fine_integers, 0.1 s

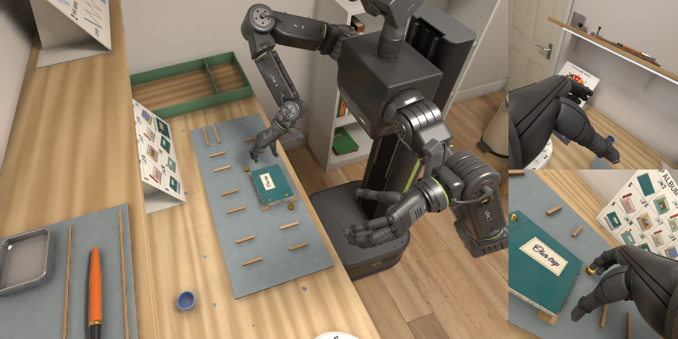R 424 -32 69, 3 -1 -100, 100 -4 3, 63, tips 13 1 106, 20 76 106, 5 77 105, -8 33 56, -18 33 51. L 397 454 410, 72 -56 -41, -64 -76 -8, 81, tips 13 10 103, 18 -89 104, 3 -90 105, -11 -90 102, -24 -88 86. Base. Camera 637 735 946, -14 -63 -76, -95 30 -7
42351,-3159,6880,22455,21588,253,6254,1280,148,10550,1970,7639,10562,491,7685,10522,-842,3349,5576,-1763,3295,5063,39702,45441,41008,22435,-8837,14904,8060,1269,1033,10331,1774,-8902,10426,334,-8952,10525,-1053,-9009,10210,-2366,-8789,8573,0,0,0

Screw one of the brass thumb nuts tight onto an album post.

42153,2726,7323,20357,23728,149,4901,1280,548,10450,1970,6539,10562,491,6485,10522,-826,3328,5549,-1819,3296,5091,39691,45486,41008,22417,-8830,14909,8060,1261,1028,10332,1775,-8898,10428,332,-8947,10526,-1057,-9014,10208,-2366,-8786,8575,-11,-3,-4
